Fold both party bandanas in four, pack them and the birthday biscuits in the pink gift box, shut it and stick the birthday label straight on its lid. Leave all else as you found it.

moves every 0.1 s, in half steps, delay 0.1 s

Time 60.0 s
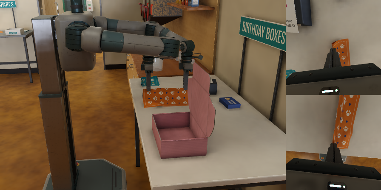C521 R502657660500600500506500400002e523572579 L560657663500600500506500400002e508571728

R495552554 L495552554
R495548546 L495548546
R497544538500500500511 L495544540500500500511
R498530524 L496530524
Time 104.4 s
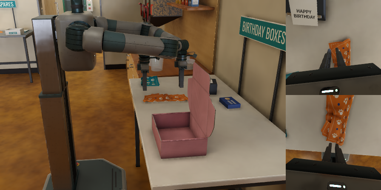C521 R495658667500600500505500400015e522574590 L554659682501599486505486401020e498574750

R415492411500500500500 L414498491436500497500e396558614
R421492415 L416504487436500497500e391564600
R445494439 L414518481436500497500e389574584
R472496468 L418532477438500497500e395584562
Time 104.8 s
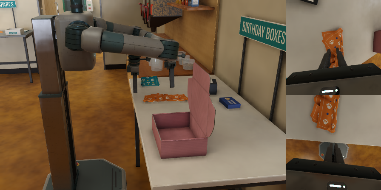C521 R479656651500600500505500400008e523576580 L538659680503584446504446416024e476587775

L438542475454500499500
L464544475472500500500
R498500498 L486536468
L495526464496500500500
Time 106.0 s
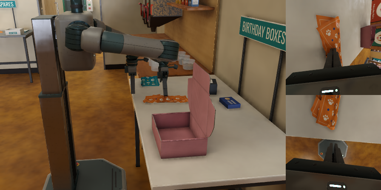C521 R478656650500600500505500400008e523576580 L530669670503571429503429430002e469600775

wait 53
R498498496
hold
L500498496
hold
hold
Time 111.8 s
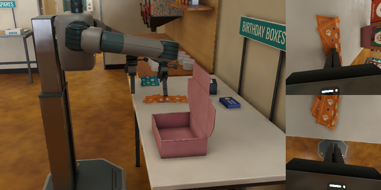C521 R478656650500600500505500400008e523576580 L530669670503570429503429430002e469600775

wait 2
L498482492512500502500
L498466484522500502500
L500452476530500502500
L500452476532500502500e562438471
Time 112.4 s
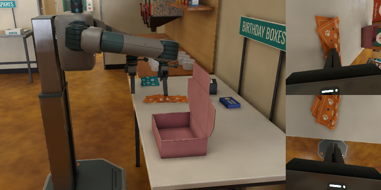C521 R478656650500600500505500400008e523576580 L530667669503574433503433426002e472597774

L500456470534500501500
L501460464538500501500
L501466454540500501500
L503470450540500501500
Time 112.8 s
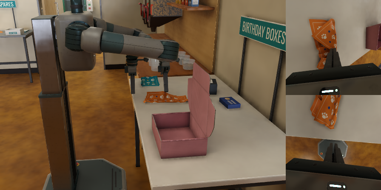C521 R478656650500600500505500400008e523576580 L530659664502586449504449414002e483587768

L503478444540500501500
L505484444540500501500
L505494442542500501500
L507504444540500501500e568464367
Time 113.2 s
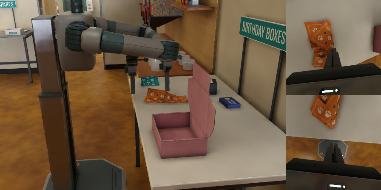C521 R478656650500600500505500400008e523576580 L531655655501596471504471404002e497579751

L505514444540500501500
L505520446538500501500
L505526450534500501500
L505534456530500500500
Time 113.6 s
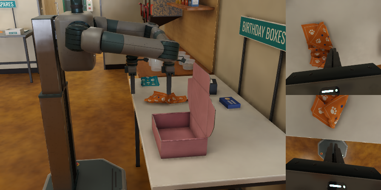C521 R478656650500600500505500400008e523576580 L533657645500600495505495400002e508573728

L505540464524500500500
L504544470522500500500
L504544472520500500500
L502542474520500500500
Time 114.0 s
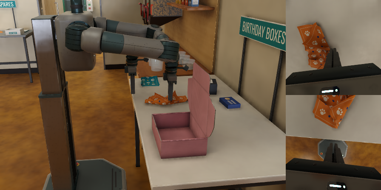C521 R478656650500600500505500400008e523576580 L534664638499599512505512401002e511575709

L502528482514500500500
hold
hold
hold
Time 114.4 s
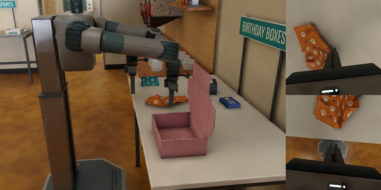C521 R478656650500600500505500400008e523576580 L535670634499598521505521402002e511579698

hold
L498498500
hold
L498500502
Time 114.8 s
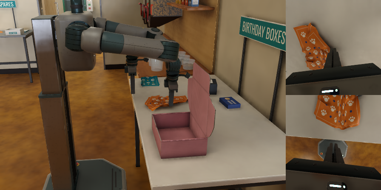C521 R478656650500600500505500400008e523576580 L535670635499598521505521402002e511579698

hold
hold
hold
hold
L498498500500500500512
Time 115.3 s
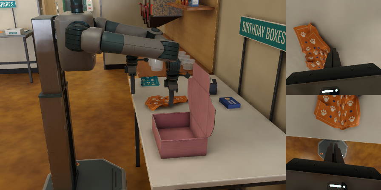C521 R478656650500600500505500400008e523576580 L535670635499598521505521402002e511579698

hold
hold
hold
L500486498492500500500
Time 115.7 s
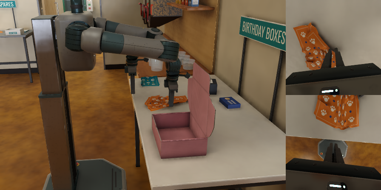C521 R478656650500600500505500400008e523576580 L535670635499598521505521402014e511579698

L506464492478500498500
L514444500468500498500e501476576
L522438520468500498500
L531446552476500498497
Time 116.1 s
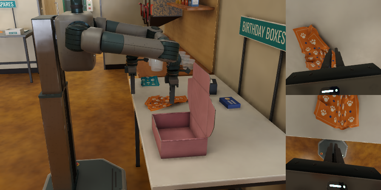C521 R478656650500600500505500400008e523576580 L536664634500600509505509400014e511577705

L539460581486500498497
L544472601
L546480607
R508502480500494500500 L548494607e483490568
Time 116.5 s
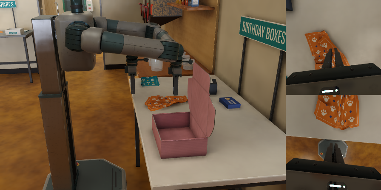C521 R478656650500600500505500400008e523576580 L543658648500600500505500400011e509573722

R525504446500486500500e499484432 L554512603
R543508415500478500500e496478390 L557530599
R555512403500474500500e490476374 L561544591
R565520411500476500500e484482380 L553556575
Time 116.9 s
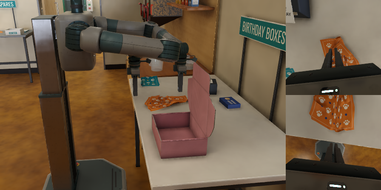C521 R483657641500600500513500401008e523574571 L553660666500600500505500400011e506572733

R581526433500482500500 L537564551
R593532455 L518562530
R600538473 L506552514
R588544483 L502532506
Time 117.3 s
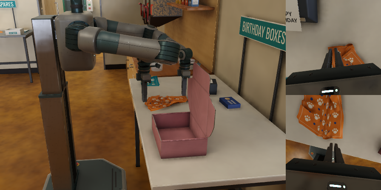C521 R498662629499600500523500403008e520572552 L560671675500600500505500400011e505578735

R564554489500500498500
R536554493 L496504500500500500500
R514546498e498524504
R500530502500504498500 L498504510
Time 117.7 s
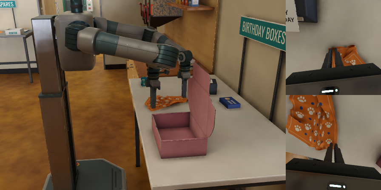C521 R508671627499600500524500403008e518575548 L560673675500600500505500400011e504580735

R488514506500512498500 L498504528
R478504508500520500500 L501504548
R472504510500524500500 L501504558
R470504512500524500500 L501504560
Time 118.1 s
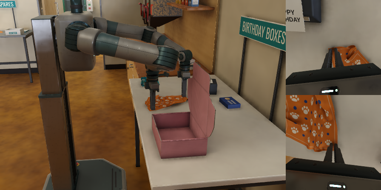C521 R507673628500600500516500401008e518578549 L560673680500600500505500400011e503581737

R470504510500524500500 L501504562
R470504510500526500500 L501504560e486494530
R470504510500526502500 L501504562
R472504510500524502500 L501504558
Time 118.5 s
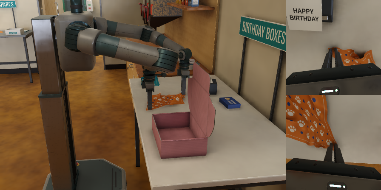C521 R503673630501600500501500400008e518580550 L561673690500600499505499400011e501580744

R474504508500520502500 L501504554
R478504506500518500500 L501504546
R480504506500514500500 L499504540
R484504504500510500500 L498504530
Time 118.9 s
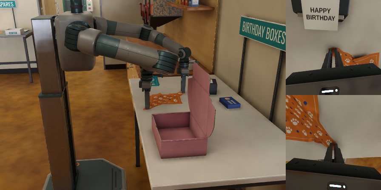C521 R499673632500600500489500401008e518583552 L562673698500600500505500400011e498579749

L498504518
hold
hold
hold
hold
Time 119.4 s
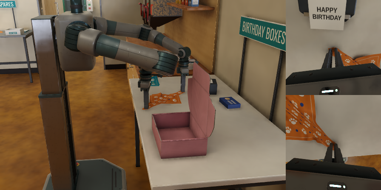C521 R498673632501600500486500401008e518584553 L562673701500600500504500400011e497579751

R496470498 L496472504
R504442500e508458500 L490444502
R538428505500496500500e512436496 L462428495
R570440509500492500506e510440500 L426438487
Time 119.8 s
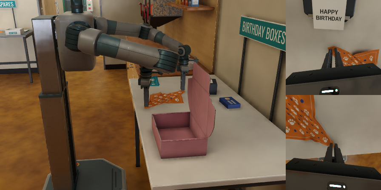C521 R499668632500600500486500401008e518582552 L561668702500600500505500400011e497577752

R602462512500488500500 L394460484
R616478516500486500500 L380478482e467484550
R624488516500484500500 L376486480e469488544
R626490518500484500506 L374490478e471494538
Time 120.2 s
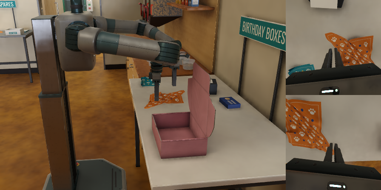C521 R516662634500600500493500400008e520573552 L544662699501600500505500400011e492572761

R624494524500484500506 L374498470e476506528
R619500534500486498497 L377506460e486512514
R603516556500490498500 L389520440
R583532575500494498500 L405532429
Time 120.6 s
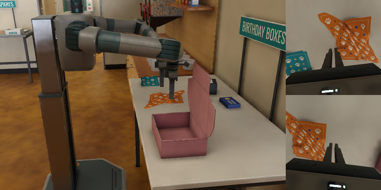C521 R538661639499600500502500400011e521570558 L523662694501600500505500400011e487572768

R557548575 L429546429
R539556561 L449554443
R519556538 L472552466
R508546514 L482542486
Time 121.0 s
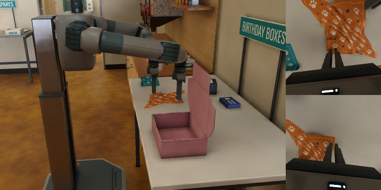C521 R549669651498600499504500400011e523576573 L511670683500600500505500400011e490578762

R512528490 L482524510
R524510470 L474510526
R531504458 L467504538e475494534
R535504453 L463504543
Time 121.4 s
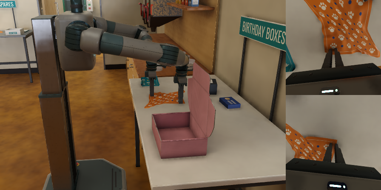C521 R552673650500600500504500400011e522580575 L507673684500600500505500400011e489582762

R537504453e500498480 L463504545
R537504453 L461504545
R535504453 L461504545
R533504458 L463504543
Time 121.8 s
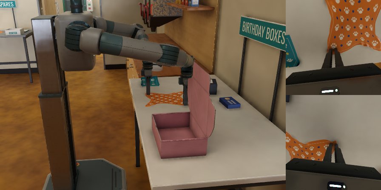C521 R559673642499600500504500400011e522579570 L501673692500600500505500400011e481581771

R529504464 L469504536
R524504468 L474504530
R514504478 L480504520
hold
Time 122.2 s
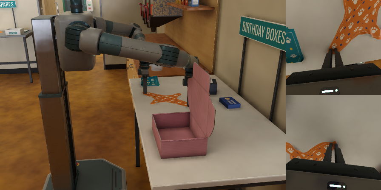C521 R563673637499600500505500400011e522579568 L497673697501600499505499400010e477580775

hold
hold
hold
R500468494498498498500 L498470502502502502500
R496438496498492498500 L502440500502508502500
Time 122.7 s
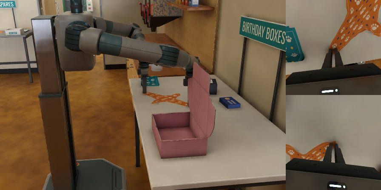C521 R564673637499600500505500400011e522579567 L496673698500600500505500400011e476580777

R480424504500472498500e506452486 L520428490500528500500
R462442511500452500503e504462492 L532444480500548500503
R452466513500436500500e502478494 L544468473500564500500
R450482515500428502505e502490502 L552482471500570500500
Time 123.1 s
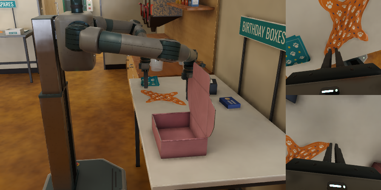C521 R560663638501600500523500403014e522572565 L500663697500600500486500401014e478574776

R450490515500426502500e502494504 L554492473500572500500
R448492517500426502500e502492506 L552492471500574500500
R446492517500426500500 L552494471500574498500
R446490517500426500503 L552492471500574498503e535480461
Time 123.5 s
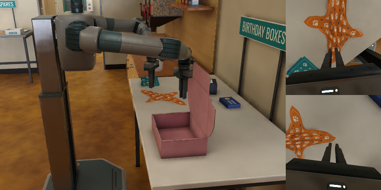C521 R552661640500600500563500422016e522570564 L509662692499600500445499416014e485570770

R446490517500428500500 L552494473500574498500e535482457
R446492519500428500500 L552494473500574500500
R442494527500428500500 L552494473500574500500
R439494537500426500500 L552492471500572500503
